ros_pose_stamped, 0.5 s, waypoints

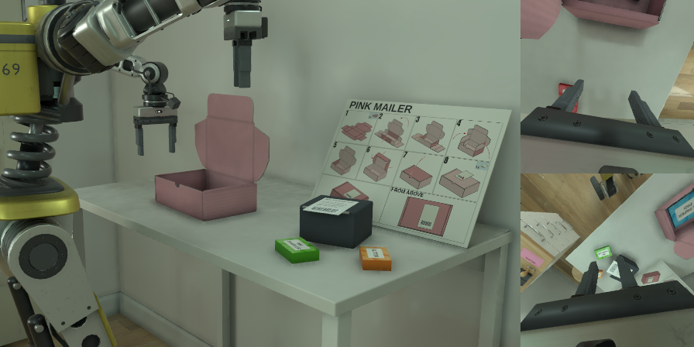R 306 -260 1127, 0 0 -100, 30 95 0, 34. L 360 319 917, 0 0 -100, -100 -3 0, 82. Base. Camera -233 -1221 1172, 51 84 -19, 86 -52 0
right_pose: {position: {x: 0.3056, y: -0.2601, z: 1.1272}, orientation: {x: 0.151, y: 0.989, z: 0.000, w: 0.001}}
right_gripper: {position: 0.0341}
left_pose: {position: {x: 0.3595, y: 0.3194, z: 0.9168}, orientation: {x: 0.718, y: -0.696, z: 0.000, w: 0.002}}
left_gripper: {position: 0.0815}
base: {forward: 0.0000, left: 0.0000, turn_left: 0.000}

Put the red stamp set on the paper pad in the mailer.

right_pose: {position: {x: 0.3057, y: -0.2602, z: 1.1268}, orientation: {x: 0.151, y: 0.988, z: -0.001, w: 0.001}}
left_pose: {position: {x: 0.4396, y: 0.4214, z: 0.8824}, orientation: {x: 0.715, y: -0.699, z: 0.000, w: 0.002}}
